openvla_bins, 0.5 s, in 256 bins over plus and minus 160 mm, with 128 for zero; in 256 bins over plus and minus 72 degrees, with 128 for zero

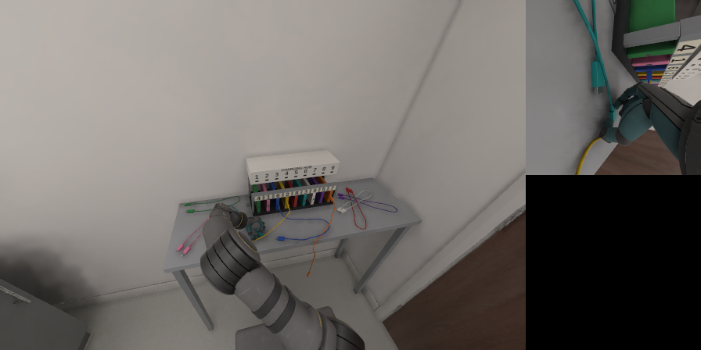R -11 256 740, 43 88 21, 62 -46 63, 11, tips 14 23 90, 15 56 91, 5 37 62. Base. Camera 1504, 0 -81 -59

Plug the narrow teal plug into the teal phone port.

130 129 128 128 128 128 34 128 128 128 128 127 129 128 128 128 128 128 128
